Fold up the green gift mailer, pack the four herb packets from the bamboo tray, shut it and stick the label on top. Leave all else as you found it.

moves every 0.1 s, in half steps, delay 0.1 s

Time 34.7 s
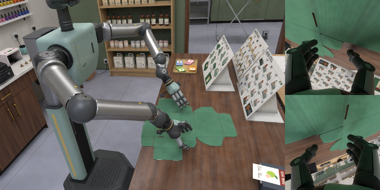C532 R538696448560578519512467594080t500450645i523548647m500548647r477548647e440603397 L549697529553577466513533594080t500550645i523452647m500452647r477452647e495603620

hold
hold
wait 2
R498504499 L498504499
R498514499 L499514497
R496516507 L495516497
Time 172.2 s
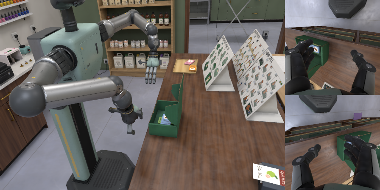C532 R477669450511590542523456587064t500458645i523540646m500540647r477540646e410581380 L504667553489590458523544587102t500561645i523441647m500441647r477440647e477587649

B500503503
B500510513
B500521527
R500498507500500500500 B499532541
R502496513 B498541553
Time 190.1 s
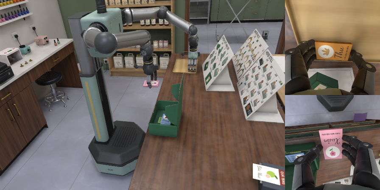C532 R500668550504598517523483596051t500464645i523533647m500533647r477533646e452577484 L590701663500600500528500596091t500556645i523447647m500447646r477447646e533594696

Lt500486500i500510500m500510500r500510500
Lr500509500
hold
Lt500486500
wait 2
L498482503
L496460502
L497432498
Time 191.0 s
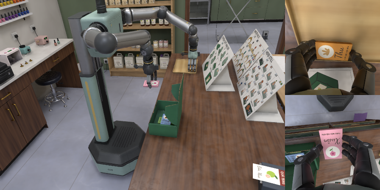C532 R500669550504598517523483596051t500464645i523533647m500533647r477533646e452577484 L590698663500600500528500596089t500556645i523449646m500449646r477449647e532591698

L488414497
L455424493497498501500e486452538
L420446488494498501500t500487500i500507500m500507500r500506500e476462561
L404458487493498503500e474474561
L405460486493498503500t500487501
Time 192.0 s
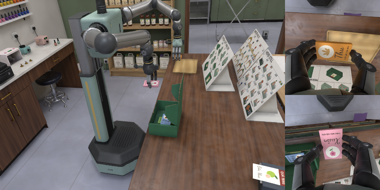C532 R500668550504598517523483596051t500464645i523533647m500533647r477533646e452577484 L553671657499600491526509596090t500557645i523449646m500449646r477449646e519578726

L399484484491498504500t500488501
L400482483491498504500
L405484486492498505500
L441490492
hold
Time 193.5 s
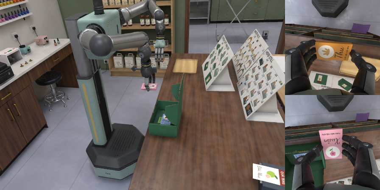C532 R494668534504599517524483596051t500465645i523533647m500533647r477533646e444577465 L521667637496598483524517595090t500557645i523449646m500449646r477449646e507579714

B495441498
B495444498
B495450498
B496460498
B497472498
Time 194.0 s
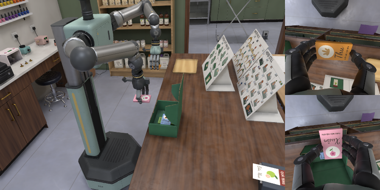C532 R483669504505598517524482595051t500465645i523533647m500533647r477533646e434577438 L511667606496599484525517595090t500557645i523449646m500449646r477449646e498579687

B498486499
B500492500
B502486499
B503472498
B504457497
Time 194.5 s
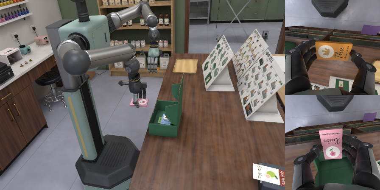C532 R481668497504599516525483595051t500465645i523533647m500533647r477533646e431577428 L509668599495598483525518595090t500557645i523449646m500449646r477449646e496579677

B506447496
B506442496
B506442496
B505446497
Rr500494500 B505455497
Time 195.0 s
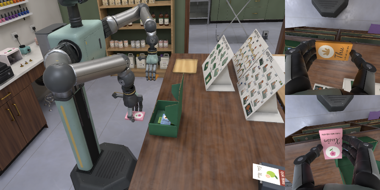C532 R475669464505598517526482595051t500465645i523533647m500533647r477533646e424577398 L504667565495599484527517595090t500557645i523449646m500449646r477449646e493579645

B504465497
B502479498
hold
hold
hold
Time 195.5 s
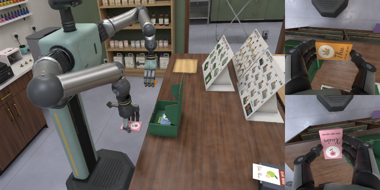C532 R472669450505598517527482595051t500465645i523533647m500533647r477533647e421577388 L502667552495599484527517595090t500557645i523449646m500449646r477449646e492579635

hold
hold
hold
hold
hold
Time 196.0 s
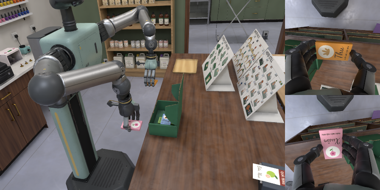C532 R472669451505598517527482595051t500465645i523533647m500533647r477533647e421577387 L502667553495599484527517595090t500557645i523449646m500449646r477449646e492579635

hold
R527508533494500501500
R555518563492500502500
R567522577491498504500
R566520576492498502500e610494578
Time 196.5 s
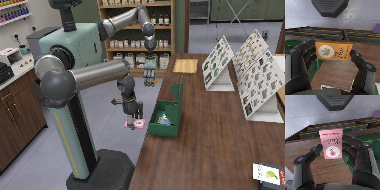C532 R480671460503599513527487595051t500465645i523533647m500533647r477533647e440576397 L502667553495599484527517595090t500557645i523449646m500449646r477449646e492579635

R561518576490498501500e601494584
R559516575490500501500e592502588
R559516575493500500500e581508593
R561514576493500500500e572508597
R562514574493500500500e564512601
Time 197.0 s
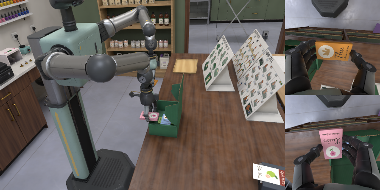C532 R498677480501600504526496596051t500465645i523533647m500533647r477533647e464576422 L502667553495599484527517595090t500557645i523449646m500449646r477449646e492579635

R563516572493500500500e555514600
R567526556e543520590
R569538536
R547556515
R522568499
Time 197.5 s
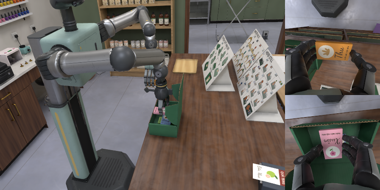C532 R517685495500600500526500597051t500465645i523533647m500533647r477533647e475583444 L502667553495599483527517595090t500557645i523449646m500449646r477449646e492579635

R505554496501500498500
R499530494
R497514498
R497506501
hold
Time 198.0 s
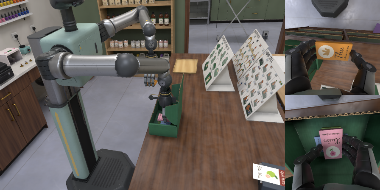C532 R518696495500600500526500597051t500465645i523533647m500533647r477533647e476589445 L502667553495599483527517595090t500557645i523449646m500449646r477449646e492579635

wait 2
Rt500507499i500496499m500495499r500496499
Rt500499500i500499500m500499500r500499500
Ri500501500m500501500r500501500
hold
Rt500500499i500502500m500502500r500502500
Rt500499500i500502500r500502500
Rt500495500i500505500m500505500r500505500
Rt500494500i500505500m500505500r500505500
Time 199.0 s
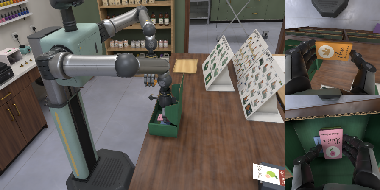C532 R518696495500600500526500597056t500462644i523535647m500535647r477536647e476589445 L502667553495599483527517595090t500557645i523449646m500449646r477449646e492579635

Rt500496500
Rt500499500
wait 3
R498498496
R497498493
hold
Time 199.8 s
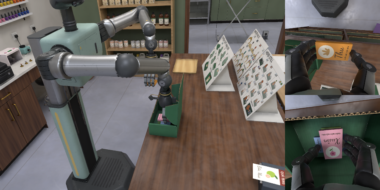C532 R518696495500600500526500597064t500458645i523540647m500540647r477540647e476589445 L502667553495599483527517595090t500557645i523449646m500449646r477449646e492579635

hold
hold
R494456499
R485416498e492448486 L498500492
R457416485503500499500e479442454 L505508454506500499500
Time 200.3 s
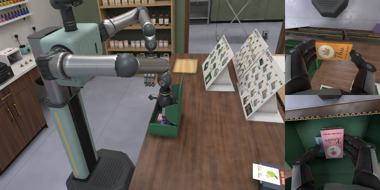C532 R518690494501600500526500597064t500458645i523540647m500540647r477540647e475583442 L502667553495598483527517595090t500557645i523449646m500449646r477449646e492579634

R428442467506500499500 L513518414509498496500
R423460445507500500500 L517524393512498496500
R426470433507500500500 L518524391512498496500
R428478427507500500500 L518522396509498496500e542500368
R432480424507500500500 L516518399508500495500e528500371
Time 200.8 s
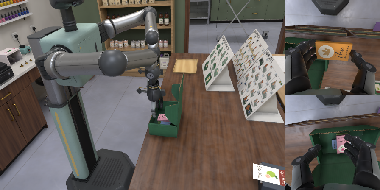C532 R500677482502600505526494596064t500458645i523540647m500540647r477540647e461577418 L507673529497600493526508596090t500557645i523449646m500449646r477449646e508578600

R430482423514500497500 L514514398508500495500e518500370
R430482423522500495500 L517514397507500497500e504488366
R431482422528502494500 L528520402507500497500e494492376
R431484422533502492500 L538532413e491514393
R431484426536500492500 L535550440e494538426
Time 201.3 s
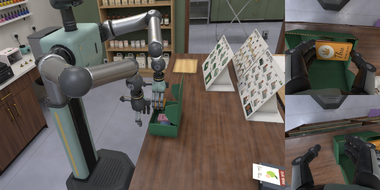C532 R481672462507597524526475593064t500458645i523540647m500540647r477540647e426581389 L513679502500600500526500596090t500557645i523449646m500449646r477449646e509578567

R435484434533500492500 L530560467
R460488461519502496500 L518548490
L506528501
L503516507
R502500504 L500508504
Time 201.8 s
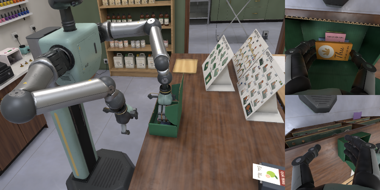C532 R471669451512590542525456586064t500458645i523540647m500540647r477540647e402586382 L519691494500600500526500596090t500557645i523449646m500449646r477449646e509586560

R497500501500500500500
L496498500
hold
hold
hold
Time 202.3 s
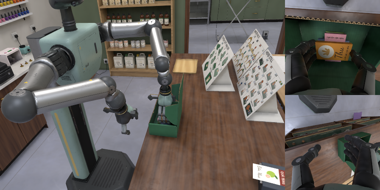C532 R471669451512590542525456586064t500458645i523540647m500540647r477540647e401587382 L518692494500600500526500596090t500557645i523449646m500449646r477449646e509586560

hold
R501498503
R500498504
R500498504
hold
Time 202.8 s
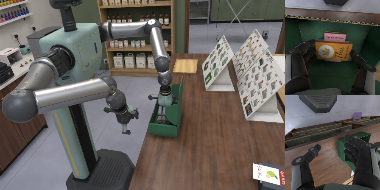C532 R471669451512590542525456586064t500458645i523540647m500540647r477540647e402586382 L519692494500600500526500596090t500557645i523449646m500449646r477449646e509586560

hold
Lt500490501i500505500m500505500r500504500
Lt500496500i500502500m500502500r500502500
Lt500501500i500499500m500499500r500499500
hold
Lt500501500i500499500m500499500r500499500
Li500499500m500499500r500499500
Lt500502500i500498500m500498500r500498500
Lt500505500i500494500m500494500r500494500
Lt500505500i500493500m500493500r500493500
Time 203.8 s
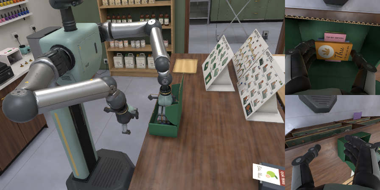C532 R471669451512590542525456586064t500458645i523540647m500540647r477540647e402586382 L519692494500600500526500596095t500559645i523446646m500447646r477447646e509586560

Lt500502500i500495500m500495500
hold
Lt500499500r500499500
hold
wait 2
R513498501507508511500t500497500i500503500m500503500r500503500 L490456513497498501500t500496500i500503500m500503500r500503500
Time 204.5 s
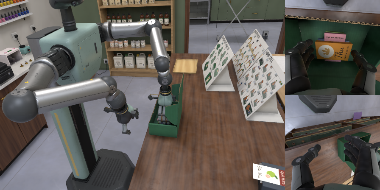C532 R471669451512590542525456586064t500458645i523540647m500540647r477540647e402586382 L519692494500600500526500596103t500562645i523441646m500441646r477440646e509586560

R531500500513518525500t500494500i500506500m500506500r500506500 L479416527492494502500t500493500i500507500m500507500r500507500
R535500501515522528500t500491500i500510500m500510500r500509500 L464412546483488504500t500490500i500510500m500510500r500510500e508454597
R535500501515520528500t500489501i500511500m500511500r500511500 L452428558478484505500t500489500i500511500m500511500r500511500
R533498500516520527500t500489501i500511500m500511500r500511500 L465440544475480503500i500506500m500506500r500511500
R533498500516522527500t500492500 L484452523474474500500t500494500i500506500m500506500r500505500
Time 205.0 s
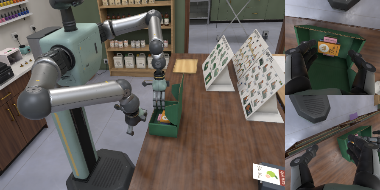C532 R480669450499584554551454573086t500448645i523552647m500552647r477552647e414586384 L510672504499599484514516598081t500551645i523452646m500452646r477453646e510577586

R533502497515522528500r500504500e548498513 L494460510474472500500t500494500i500505500m500505500r500504500
R535502496515520526500 L496462510476474501500t500502500i500503500m500503500
R534500498515520526500 L495460511475472499500t500490500i500509500m500509500r500509500
R531500500516520527500 L495460511475472499500t500501500i500501500m500501500r500501500
R529502502517522525500 L494462513475474499500t500497500
